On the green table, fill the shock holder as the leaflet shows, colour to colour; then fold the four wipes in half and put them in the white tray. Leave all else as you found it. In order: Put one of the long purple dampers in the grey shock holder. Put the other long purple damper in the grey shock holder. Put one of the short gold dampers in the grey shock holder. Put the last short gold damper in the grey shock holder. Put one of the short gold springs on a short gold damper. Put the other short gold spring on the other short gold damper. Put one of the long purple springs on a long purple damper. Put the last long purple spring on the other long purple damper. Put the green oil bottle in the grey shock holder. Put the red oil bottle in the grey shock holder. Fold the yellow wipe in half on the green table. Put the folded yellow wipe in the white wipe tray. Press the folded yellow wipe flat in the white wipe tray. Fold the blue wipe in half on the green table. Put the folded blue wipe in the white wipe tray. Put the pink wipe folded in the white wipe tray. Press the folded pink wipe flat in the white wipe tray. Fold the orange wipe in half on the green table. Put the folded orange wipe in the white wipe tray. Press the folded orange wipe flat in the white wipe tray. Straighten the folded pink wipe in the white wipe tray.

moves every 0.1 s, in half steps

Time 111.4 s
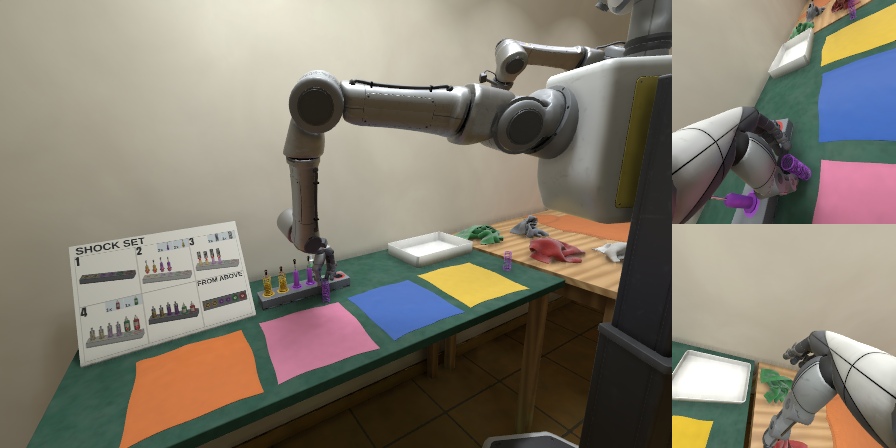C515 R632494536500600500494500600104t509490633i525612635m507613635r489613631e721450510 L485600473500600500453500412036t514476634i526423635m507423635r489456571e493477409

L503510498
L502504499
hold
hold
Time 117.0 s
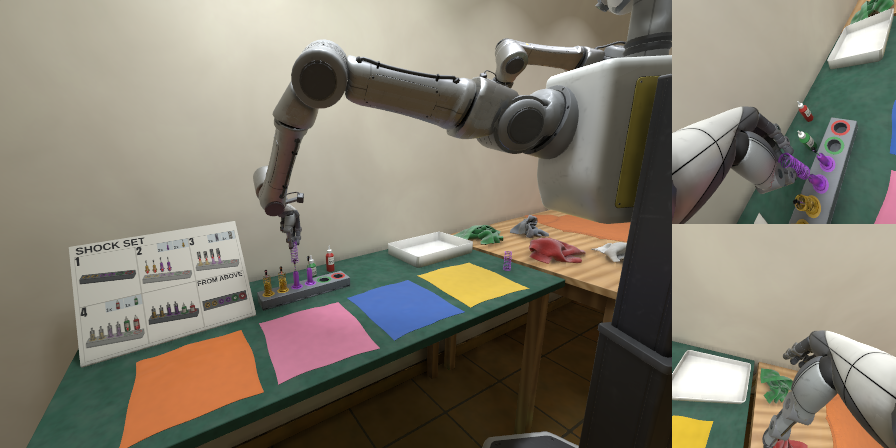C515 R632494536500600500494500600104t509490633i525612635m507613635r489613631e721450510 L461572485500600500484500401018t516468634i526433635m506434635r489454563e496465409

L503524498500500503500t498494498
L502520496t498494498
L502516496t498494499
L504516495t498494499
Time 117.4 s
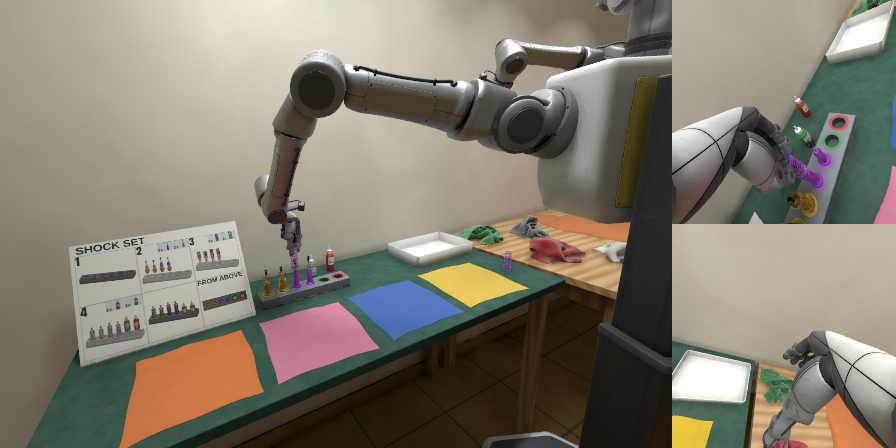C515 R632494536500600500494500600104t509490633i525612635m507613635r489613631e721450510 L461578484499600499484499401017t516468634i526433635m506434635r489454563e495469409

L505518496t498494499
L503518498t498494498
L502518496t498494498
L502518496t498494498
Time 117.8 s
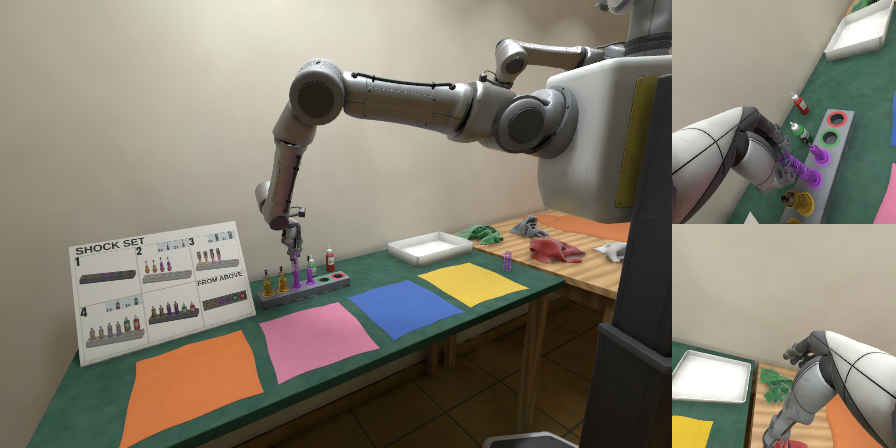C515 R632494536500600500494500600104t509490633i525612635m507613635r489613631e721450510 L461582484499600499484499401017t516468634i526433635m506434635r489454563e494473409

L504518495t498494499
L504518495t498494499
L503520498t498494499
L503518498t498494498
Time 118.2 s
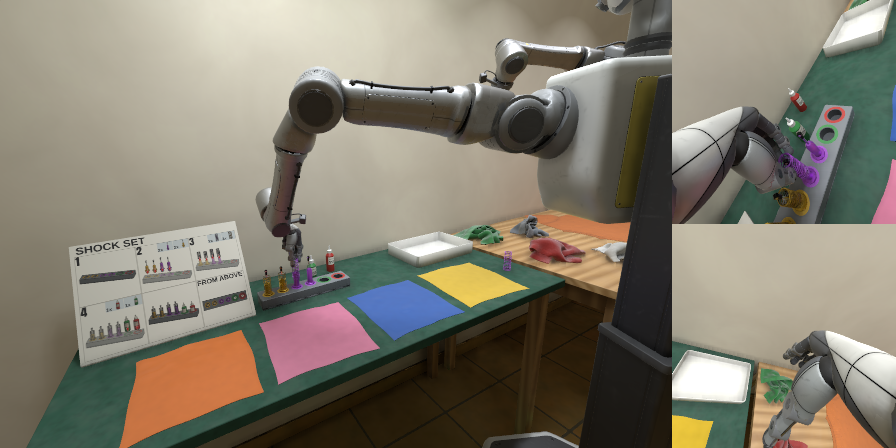C515 R632494536500600500494500600104t509490633i525612635m507613635r489613631e721450510 L461587484499600499484499401018t516468634i526433635m506434635r489454563e493477410

L502516496t498494498
L502514496t498494498
L503512498t498494499
L503506498t498494499
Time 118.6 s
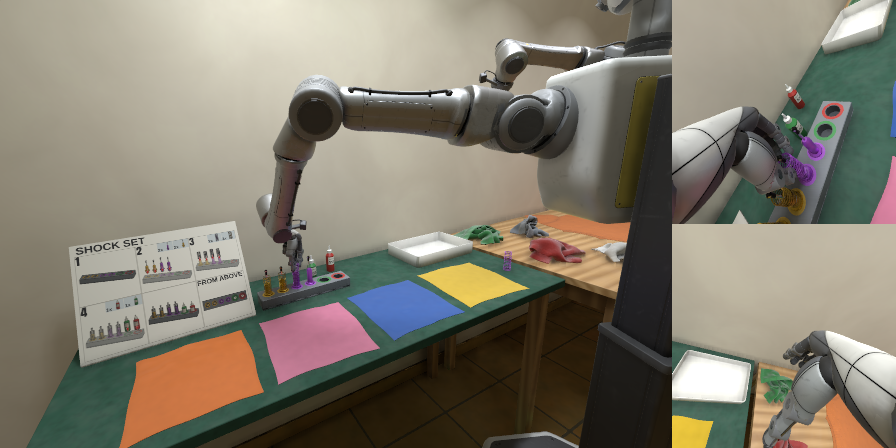C515 R632494536500600500494500600104t509490633i525612635m507613635r489613631e721450510 L461591484499600499484499401017t516468634i526433635m506434635r489454563e492480410

Lt498494499
Lt498494498
Lt498494498
Lt498494498
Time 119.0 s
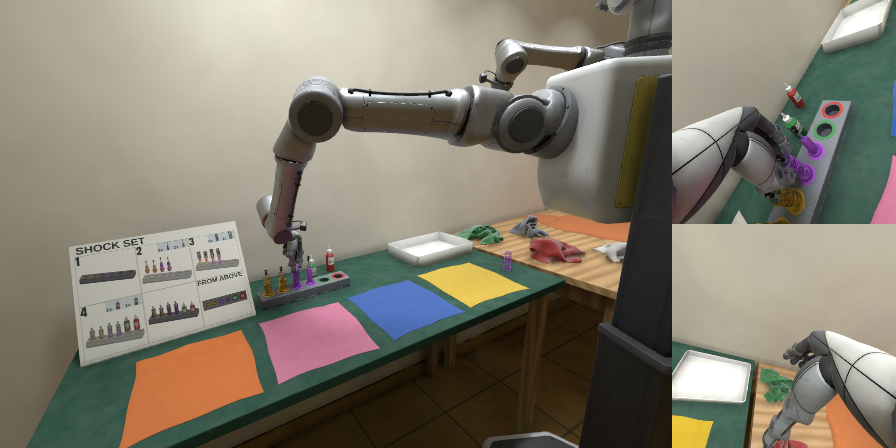C515 R632494536500600500494500600104t509490633i525612635m507613635r489613631e721450510 L461591484499600499484499401017t516468634i526433635m506434635r489454563e492480410

Lt499497499i500501499m500501499
Lt500500501i500501500m500501500
Lt500501500i500499500m500499500
Lm500499500
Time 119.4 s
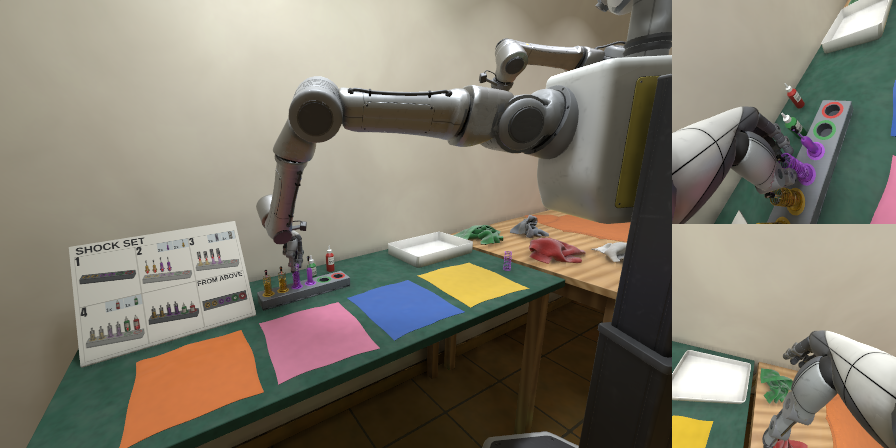C515 R632494536500600500494500600104t509490633i525612635m507613635r489613631e721450510 L461591484499600499484499401019t515469635i526433636m506434636r489454563e492480410

Lt500501500i500498500m500498500
Lt500501500i500498500
Lt499505500i500495500m500495500
Lt499507500i500492500m500491500r500501504
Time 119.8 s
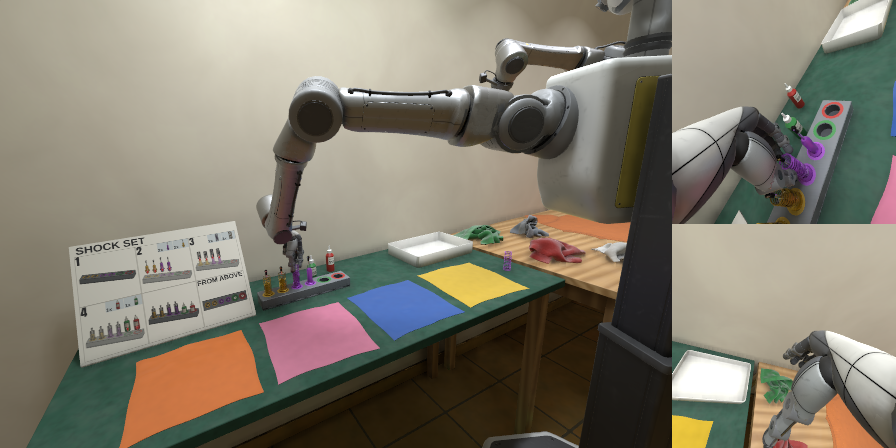C515 R632494536500600500494500600104t509490633i525612635m507613635r489613631e721450510 L461591484499600499484499401024t515471634i526430635m506431636r489454563e492480410

Lt499506500i500492500r500501506
Lt500503500i500495500r500501506
Lr500501505
hold
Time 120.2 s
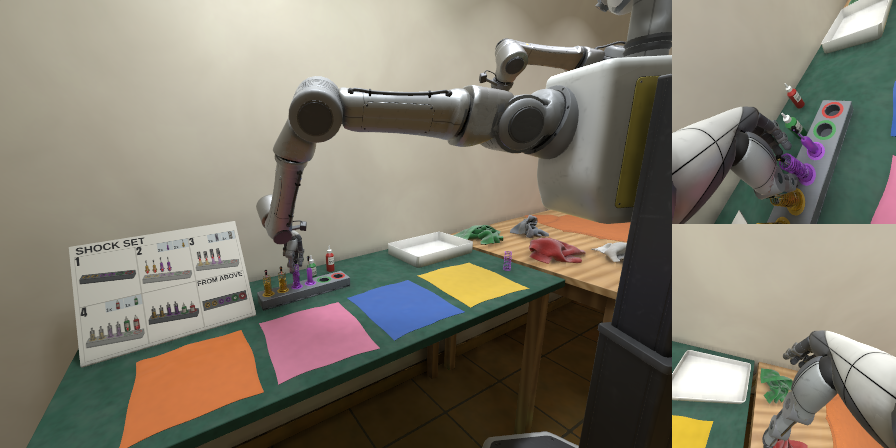C515 R632494536500600500494500600104t509490633i525612635m507613635r489613631e721450510 L461591484499600499484499401037t514476634i526423635m506423636r489456569e492480410

hold
hold
Lr500500501
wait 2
L503484498
L503468498
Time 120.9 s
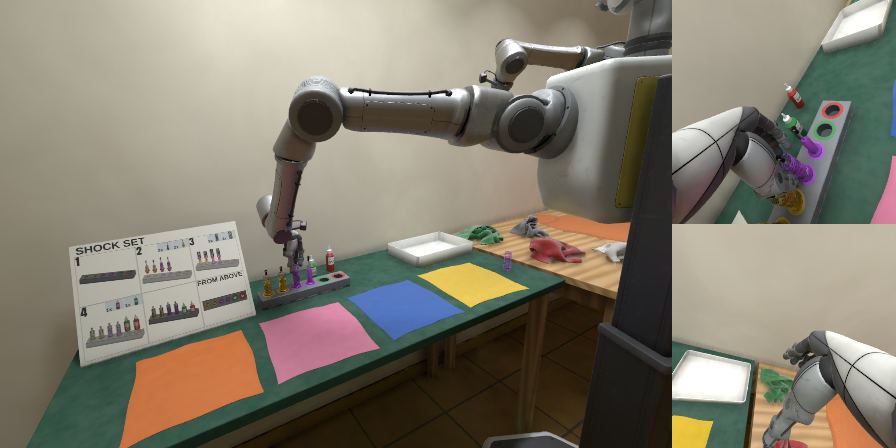C515 R632494536500600500494500600104t509490633i525612635m507613635r489613631e721450510 L461590484499600499484499401037t514476634i526423635m506423636r489456572e493479410

L503452498
L508442494502502499500
L528438487502510499500
L551444482500518497500
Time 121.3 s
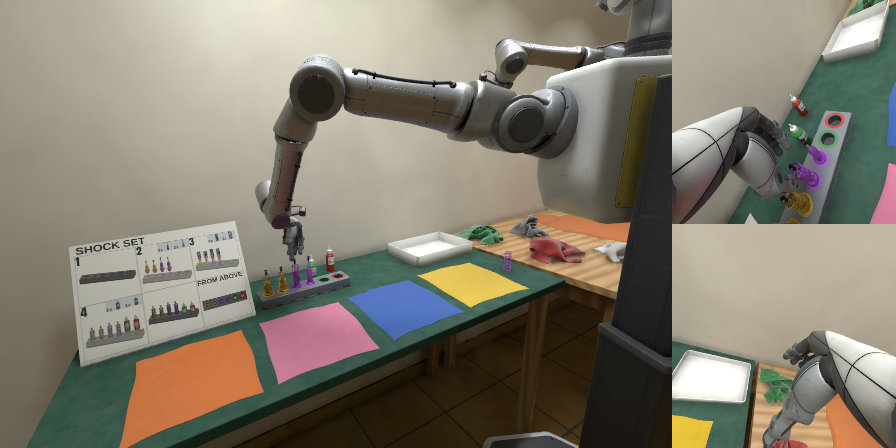C515 R632494536500600500494500600104t509490633i525612635m507613635r489613631e721450510 L463579483499600500481500402037t514476634i526423635m506423636r489456572e495469409

L573462484500524497500
L589484490500530500500
L593498499500534500500
L594502506499534498500
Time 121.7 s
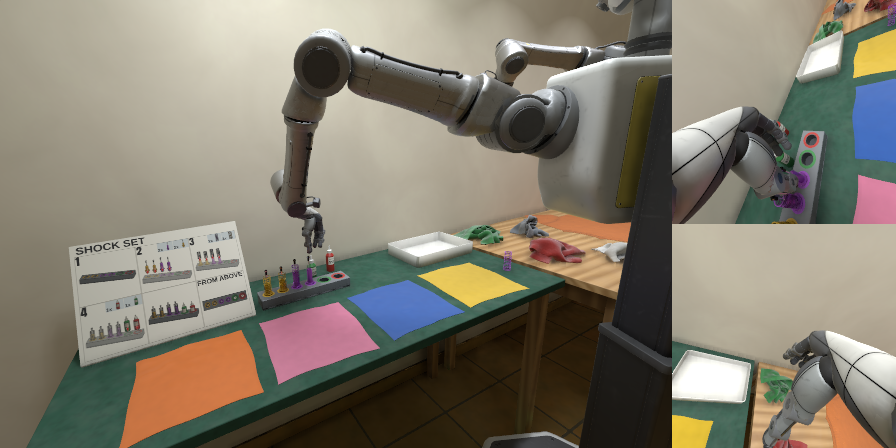C515 R633494536500600500494500600104t509490633i525612635m507613635r489613631e721450510 L480574482499600500461500408037t514476634i526423635m506423636r489456572e497460408

L594504510499532498500
L594504513500532497500
L592504514502532499500
L592504517502532499500
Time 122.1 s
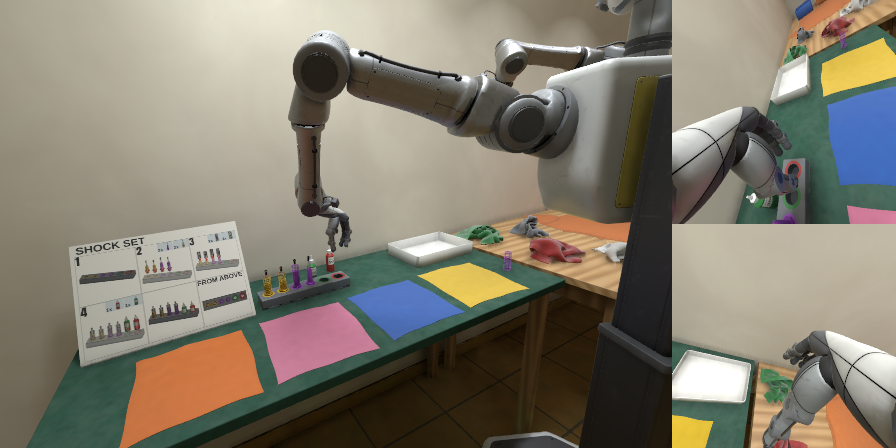C515 R632494536500600500494500600104t509490633i525612635m507613635r489613631e721450510 L500576485499600500440500420037t514476634i526423635m506423636r489456572e497462409

L593504519499532498500
L590506518499530498500
L590506521500530497500
L591506523500530497500
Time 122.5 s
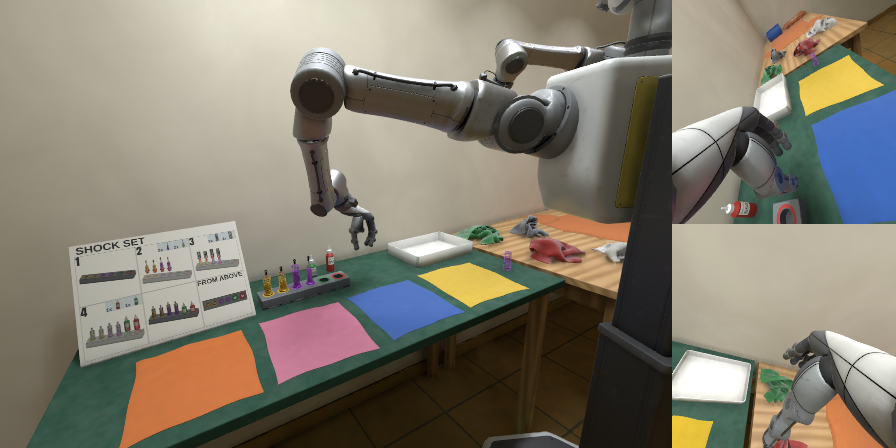C515 R632494536500600500494500600104t509490633i525612635m507613635r489613631e721450510 L520577489499600500423500436037t514476634i526423635m506423636r489456572e494470411

L590504521500528500500
L590504521500526500500e492550540
L590504521499526498500e494552546
L590504521499526498500
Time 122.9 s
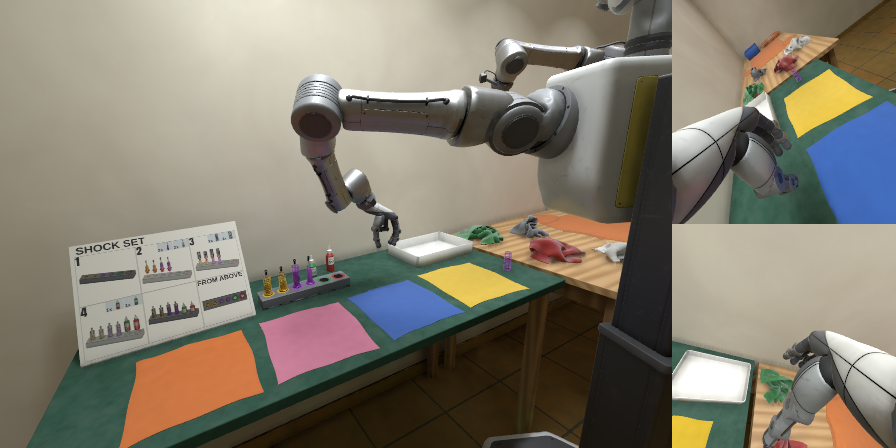C515 R632494536500600500494500600104t509490633i525612635m507613635r489613631e721450510 L539579494499600500412499453037t514476634i526423635m506423636r489456572e492481418

L590506518499524498500
L590504518502524499500
L591504516502524499500
L592502514500524500500
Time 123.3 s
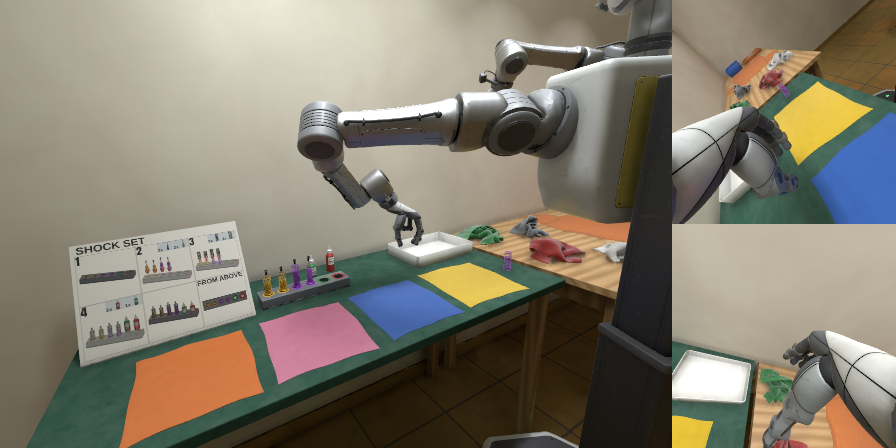C515 R632494536500600500494500600104t509490633i525612635m507613635r489613631e721450510 L559581498500600500404500471037t514476634i526423635m506423636r489456572e493492430

L594502513500522500500
L594502513500522500500
L593502512499524498500
L591500513499524498500
